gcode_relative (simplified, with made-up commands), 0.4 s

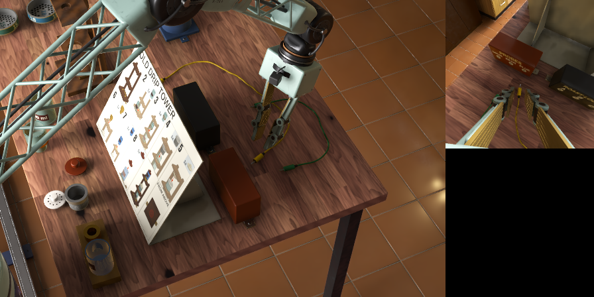R 839 157 84, -36 -14 -92, -37 93 0, 30. Camera 270 -906 1578, 24 57 -79, 92 -40 -1

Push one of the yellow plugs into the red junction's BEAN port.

G91 G1 X-2.0 Y-0.8 Z-23.0 A0.0 B-0.4 C0.2 S29.8
